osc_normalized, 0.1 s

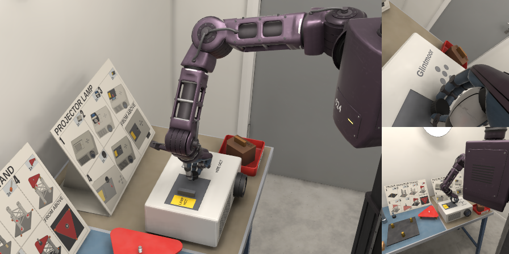R 377 -282 930, 0 0 -100, -64 -77 0, 18, tips 14 24 104, 21 54 105, 6 55 104, -9 36 47, -18 35 43. Base. Camera 641 911 1926, -17 -81 -57, -98 19 2

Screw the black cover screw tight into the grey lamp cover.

[0.000, 0.000, 0.000, 0.000, 0.000, 0.000, 0.92, 0.000, 0.000, 0.000, 0.000, 0.000, 0.000, 0.000, 0.000, 0.000, 0.000, 0.000, 0.000, 0.000, 0.000, 0.000, 0.000, 0.000, 0.000]
